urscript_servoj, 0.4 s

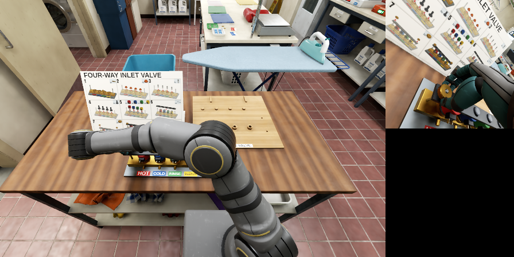R joints -36 38 44 81 -66 81 108, 359 406 968, 3 -1 -100, 96 -28 4, 18, tips 7 23 104, 21 53 106, 4 53 104. Torso joints 512. Base. Camera 17 160 1481, 65 0 -76, 1 -100 0
servoj([-0.6325, 0.6667, 0.7622, 1.4173, -1.1509, 1.4103, 1.8911])
rq_move(200)
set_thumb([0.007, 0.023, 0.104])
set_index([0.021, 0.053, 0.106])
set_middle([0.004, 0.053, 0.104])
set_torso([0.512])
set_base([0.000, 0.000, 0.0000])

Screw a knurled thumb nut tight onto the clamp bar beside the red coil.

servoj([-0.6269, 0.6596, 0.7674, 1.4244, -1.1545, 1.3964, 1.8721])
rq_move(186)
set_thumb([0.007, 0.020, 0.104])
set_index([0.021, 0.056, 0.106])
set_middle([0.004, 0.055, 0.105])
set_base([0.000, 0.000, -0.0003])
